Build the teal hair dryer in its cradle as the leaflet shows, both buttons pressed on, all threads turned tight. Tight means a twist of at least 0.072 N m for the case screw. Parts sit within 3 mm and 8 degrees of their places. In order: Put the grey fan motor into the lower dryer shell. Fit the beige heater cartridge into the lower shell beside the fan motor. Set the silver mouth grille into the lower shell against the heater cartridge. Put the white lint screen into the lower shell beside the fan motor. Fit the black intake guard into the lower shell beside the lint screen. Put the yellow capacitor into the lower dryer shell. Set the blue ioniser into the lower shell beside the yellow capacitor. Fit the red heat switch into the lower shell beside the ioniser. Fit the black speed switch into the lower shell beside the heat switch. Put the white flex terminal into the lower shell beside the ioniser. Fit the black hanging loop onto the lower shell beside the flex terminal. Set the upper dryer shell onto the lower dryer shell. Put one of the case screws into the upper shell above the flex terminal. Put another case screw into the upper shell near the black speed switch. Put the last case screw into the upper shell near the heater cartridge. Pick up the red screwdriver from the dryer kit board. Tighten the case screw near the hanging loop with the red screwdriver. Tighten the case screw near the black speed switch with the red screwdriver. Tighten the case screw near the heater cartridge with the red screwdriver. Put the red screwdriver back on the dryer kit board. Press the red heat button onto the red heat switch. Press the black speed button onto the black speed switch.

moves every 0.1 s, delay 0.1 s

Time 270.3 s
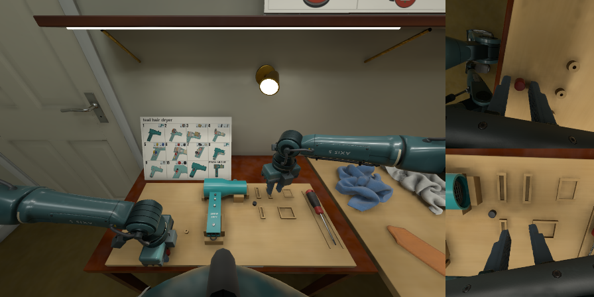C539 R547617332500600499597500525028e607542291 L456638291499600499502501600028e386556285 E500538

hold
hold
L500500500500500500472
hold
hold
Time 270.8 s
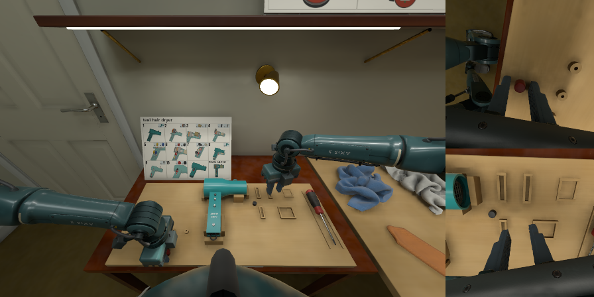C539 R547617332500600499597500525028e607542291 L456639291499600500502501600024e386557285 E500538

hold
hold
hold
L500496500
L500491500
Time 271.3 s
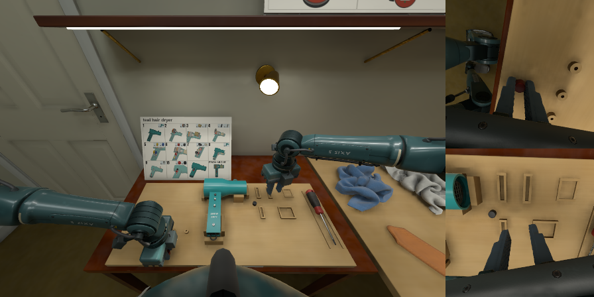C539 R547617332500600499597500525028e607542291 L456639291499600499502501600015e386557285 E500538

L500482500e496488500
L500471500e496482500
L503462502
L507457506
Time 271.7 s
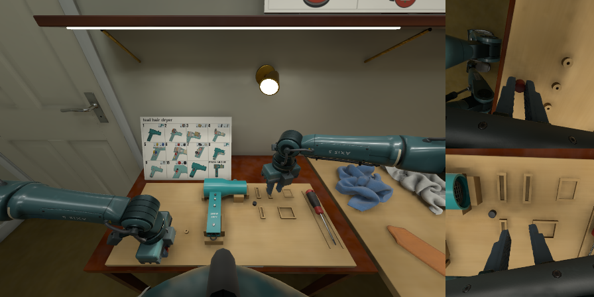C539 R547617332500600499597500525028e607542291 L456631291499600500502500600015e385552285 E500538

L516464514
L529478524
L537490532
L539494534
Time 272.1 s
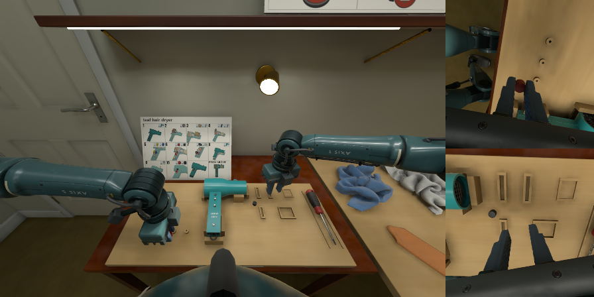C539 R547617332501600499597500525028e607542292 L464616297499600500501500600015e391546291 E500538

L539495534e539497526
L539496534e540496523
L537497532
L535499530
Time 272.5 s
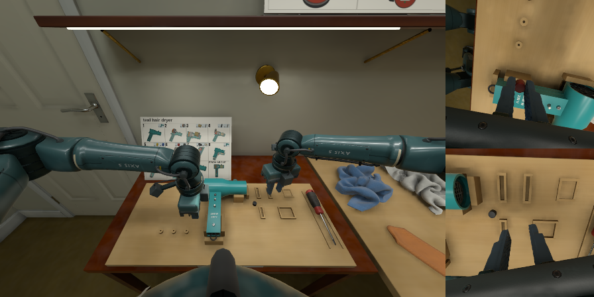C539 R547617332501600499597500525028e607542291 L483614314498600499501501600015e412545305 E500538

L527502523
L514507513
L505511506
L501512502
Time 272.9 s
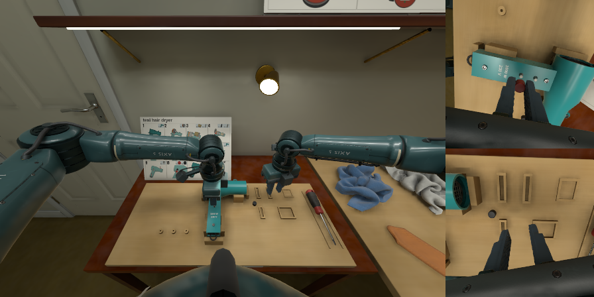C539 R547617332500600499597500525028e607542291 L493615322499600499501501600015e421547308 E500538

L500509500
L500505500
hold
hold
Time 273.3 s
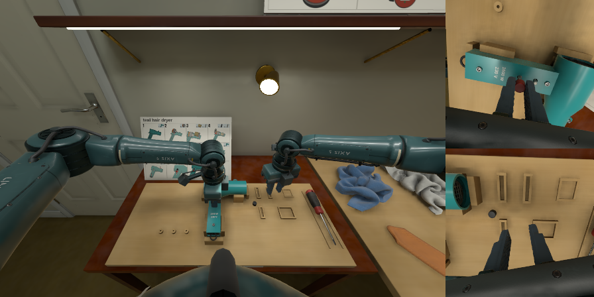C539 R547617332500600499597500525028e607542292 L493619322499600500501500600015e421548308 E500538

hold
L499503499
L499507499
L499508500
L500506500
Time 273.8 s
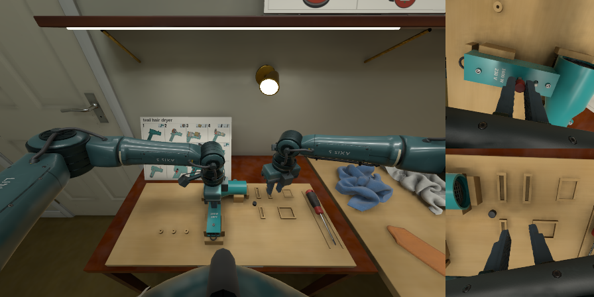C539 R547617332500600499597500525028e607542291 L493621322499600500502500600015e421549308 E500538

L500505500
L500506500
L500506500
L500506500
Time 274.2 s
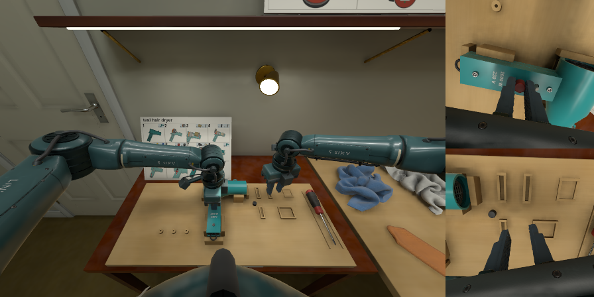C539 R547617332500600499597500525028e607542291 L493623322499600499502501600015e421550308 E500538

L500506500
L500508500
hold
hold
L500504500
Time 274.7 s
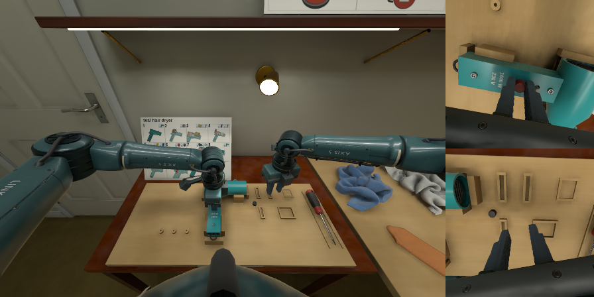C539 R547617333500600499597500525028e607542292 L493624322499600500502500600015e421551308 E500538

L499501500
hold
L500501500
hold
hold
